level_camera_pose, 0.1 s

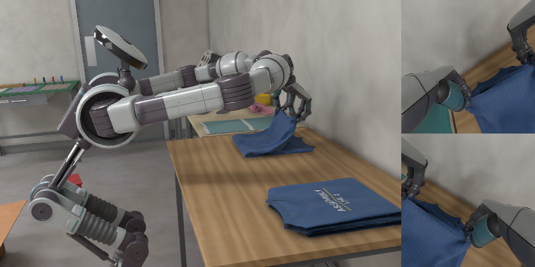R 402 448 1702, -18 98 -2, 97 18 14, 0, tips 20 53 151, 30 69 156, 6 70 152. L 372 449 1904, -18 98 -3, -97 -18 -13, 0, tips 21 -57 151, 30 -71 154, 7 -68 154. Base. Camera 608, -1 28 96, 100 5 0
R601612675482598498597518514000t500500500i500500500m500500500 L593612726482598497403482487000t500500500i500500500m500500500 B500500500

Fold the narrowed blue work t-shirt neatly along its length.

R605618676481598498597519513000t506530486i498473487m501495498 L597619727480598497403480487000t505470485i499520491m500510495
